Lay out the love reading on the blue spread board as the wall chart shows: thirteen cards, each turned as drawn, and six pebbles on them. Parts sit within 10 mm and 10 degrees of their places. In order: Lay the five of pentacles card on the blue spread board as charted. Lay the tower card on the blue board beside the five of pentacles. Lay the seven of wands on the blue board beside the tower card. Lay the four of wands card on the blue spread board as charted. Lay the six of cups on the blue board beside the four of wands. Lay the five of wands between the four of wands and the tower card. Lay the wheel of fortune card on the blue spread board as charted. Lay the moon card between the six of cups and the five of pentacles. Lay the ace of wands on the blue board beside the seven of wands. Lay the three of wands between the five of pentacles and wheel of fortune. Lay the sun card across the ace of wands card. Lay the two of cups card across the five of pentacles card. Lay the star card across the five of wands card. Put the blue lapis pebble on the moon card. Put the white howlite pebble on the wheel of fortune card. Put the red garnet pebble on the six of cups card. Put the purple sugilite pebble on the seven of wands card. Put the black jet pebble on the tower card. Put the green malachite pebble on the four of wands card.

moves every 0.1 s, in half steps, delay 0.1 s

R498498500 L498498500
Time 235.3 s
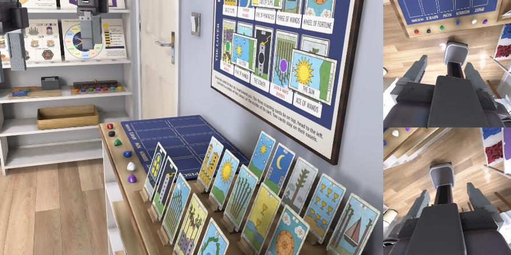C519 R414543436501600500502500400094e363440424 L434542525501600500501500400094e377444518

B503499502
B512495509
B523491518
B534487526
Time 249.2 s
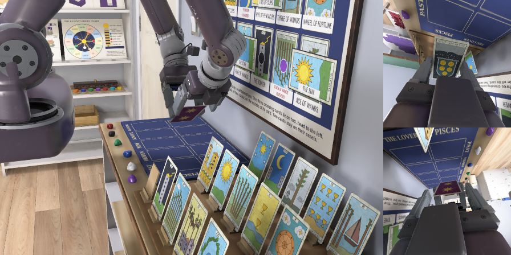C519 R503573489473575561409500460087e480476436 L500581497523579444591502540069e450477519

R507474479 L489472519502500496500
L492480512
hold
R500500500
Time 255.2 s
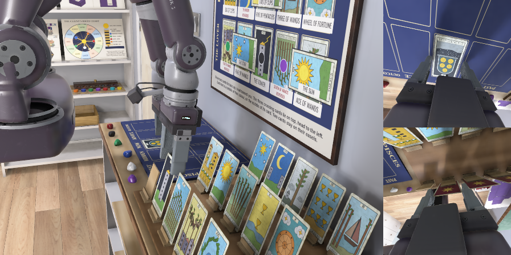C519 R492587436490599497533500406070e468466427 L481612537501600499536499407073e454488526

R458434505507520499500 L518434460480446491500
R441428524513538501500 L519442458476438491500
R440448558519554507500 L519450458472436494500
R450474589523566513500 L518454460469436497500
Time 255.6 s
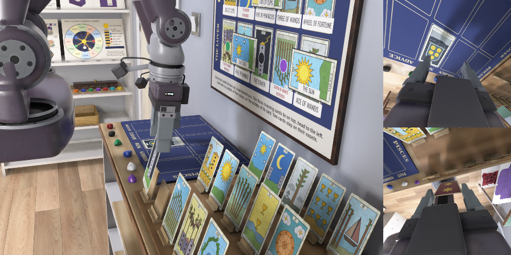C519 R482573439491599505514507401070e452457423 L485599529511599487570483430078e448480524

R471490601522570523500 L520458461465436499500
R491498601522570530500 L520458461463438503500
R514502594522568534500 L520456461464440508500
R533504587521566536500 L518454460462440511500
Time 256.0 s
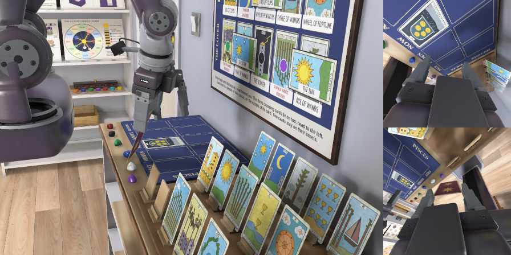C519 R478572461483595527461518410070e456460428 L489590520520593471593472475078e444475523

R554506580522564539500 L517454457460442515500
R569508575521564540500 L519452454459444518500
R579510572519558540500 L522450446458450520500
R567508559514544531500 L520458452465462519500
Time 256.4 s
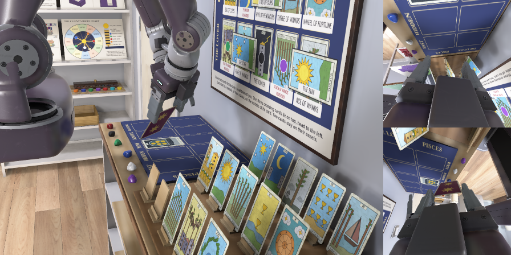C519 R488573476475585546424513436070e468467432 L493581512525587457597481518078e443473522

R535504529 L508478473482482511500
R507500508504506502500 L500492491
R497498501503502499500
hold
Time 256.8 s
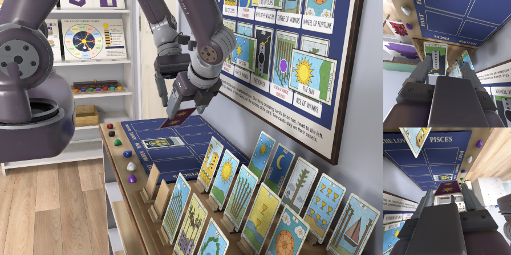C519 R497574484473578556412504452070e476473434 L496576506526582448593494536078e443472521

hold
R513502510502504505500 L505498489497496503504
R526502521503510508500 L507498479493494506500
R527502523503510508500 L508498477493494506500
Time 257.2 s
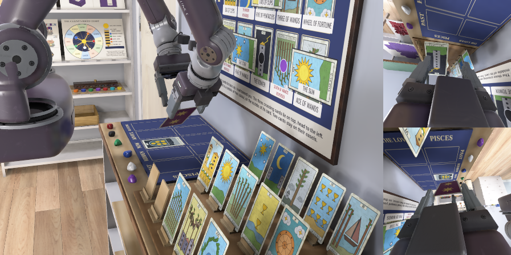C519 R499574485473577558411503455070e478475435 L497575505525581447592496538082e444473521

R524502520504508506500 L507498481495496506500
R512500512503506503500 L501498487
hold
hold
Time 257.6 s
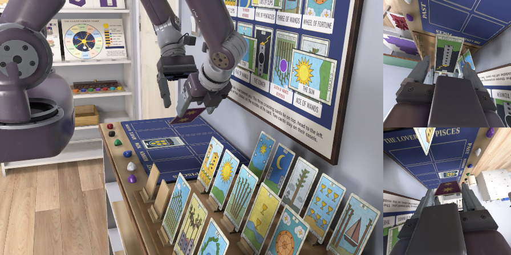C519 R503575489473575561409500459070e481478436 L498576502524580445592500540082e445473520

hold
hold
hold
L503510493499496502500
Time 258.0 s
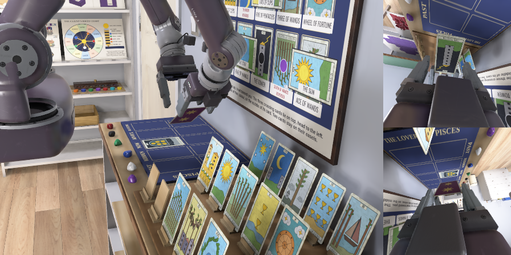C519 R503575489473575561409500460070e480478436 L498576502524580445592500540082e445473520

L508522486
L509530480499498502500
L507528479
L504518486
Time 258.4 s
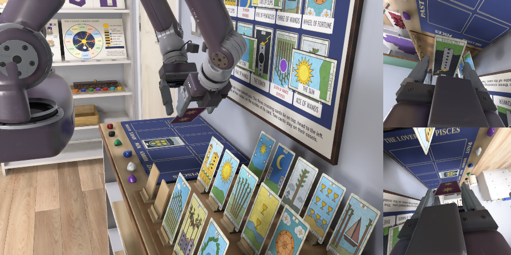C519 R503575489473575561409500460070e480478436 L500581498523580445591502542082e448476519

hold
hold
L498498499
hold
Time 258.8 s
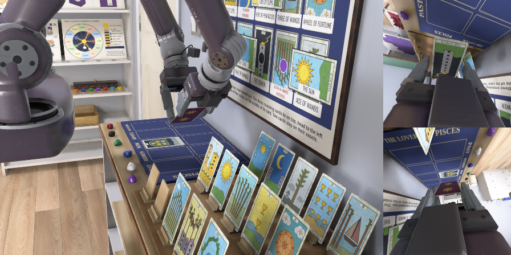C519 R503575489473575561409500460070e480478436 L500583497524580445591502542082e450478518

L498498499500500500485
hold
hold
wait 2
L498498499499500497500
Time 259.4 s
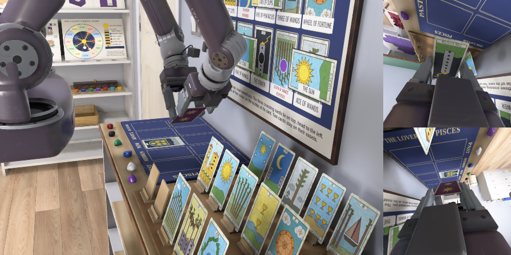C519 R503575489473574561409500460070e480477436 L500582497523580445591502542069e450478518

hold
hold
R498498499500500500517
hold
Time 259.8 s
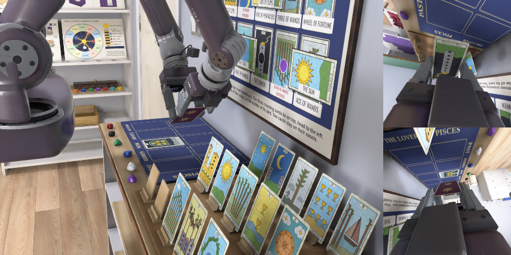C519 R503575489473574561409500460073e480477436 L500582497524580444591501542069e450478519

hold
R499496497 L497496501
R505480485501500498500 L492478512501498498500
R510466465502498492500 L489466530507502494500
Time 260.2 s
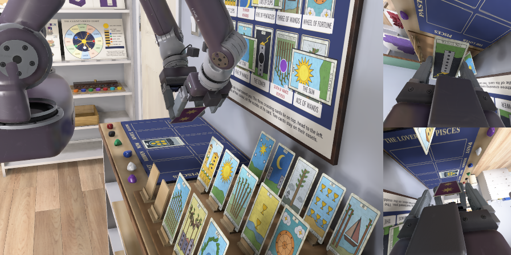C519 R504574488473574561409500460087e480477436 L500582498524580445591501542069e450478519

R506472430496486474500 L498486556523520484500
R501486402491470456489 L514518579536540475500
R498500394485456451500 L522536581543554473500
R495508401480448453500 L522540572545560479500
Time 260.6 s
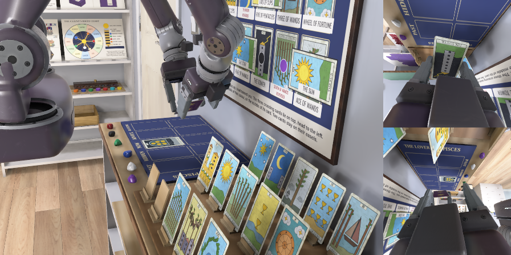C519 R505570472483581555418519446076e475470428 L501581511526585455596482521069e447475522

R493510409476444456500 L519536564543562482500
R491510408473440459500 L516536560542564486500
R489508409471438467500 L515534559542566491500
R491508410470436475500 L516534560539568496500
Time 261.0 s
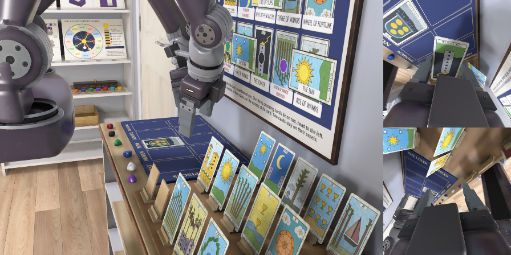C519 R504572452492593535456528415076e467465422 L506589525519594472591472469069e451481524

R491508408469434481500 L517536558535570501500
R489510403469430486500 L518538561533570504500
R487516395469432495500 L518542566530570507500
R486522392473438501500 L519548568526568510500
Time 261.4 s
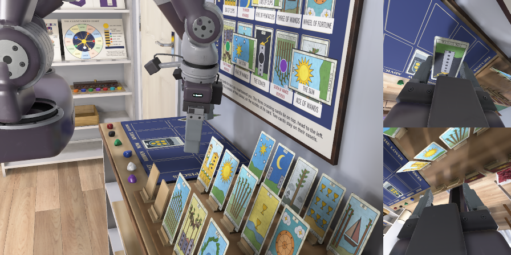C519 R502574432493599511506511401076e464462419 L510597538508599489561486422069e458489526

R486530421481458502500 L514552555520550509500
R489536453489476504500 L509550537513532506500
R492524479 L503530517505516502500
R497506492496498500500
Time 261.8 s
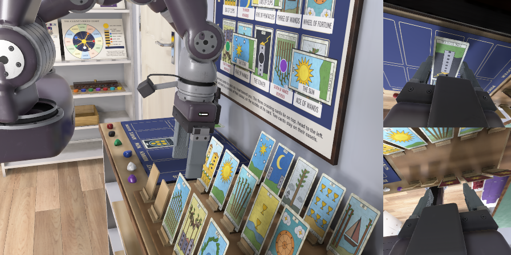C519 R500581417490599498532501405076e468465416 L513608548500600499533499406069e464502529

L497500501
hold
hold
hold
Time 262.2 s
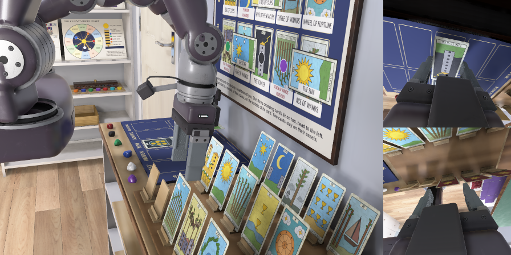C519 R500581417490599496532500405076e469466416 L513608548500600499532499405069e465504529

hold
hold
R496510498500498500500 L496512500501498498500
R496522498503498499500 L496528500
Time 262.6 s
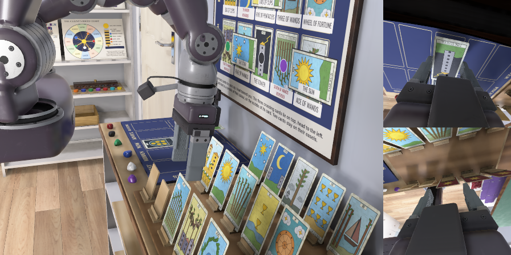C519 R500581417490599496532500405076e469466416 L513608548500600500532500405069e465504529

R496522498 L497538501
R496514498 L500536500
R496508498 L498522499
R496504500 L498508499
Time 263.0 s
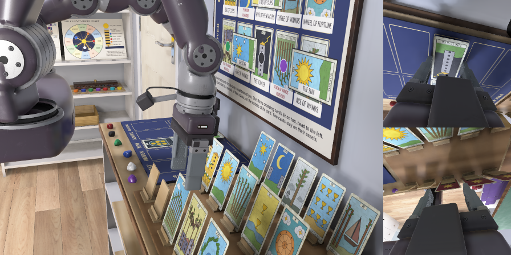C519 R499586416490599497533501406076e472468416 L513617548500600500533500406069e466510530

hold
R498500499
L498498499502500501500
hold
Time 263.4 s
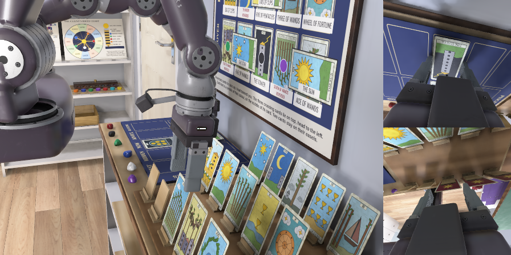C519 R499586416490599497533501406076e472468416 L513617548500600500533500406069e466510530

hold
hold
R496510500 L497498501
R494520499498500499500
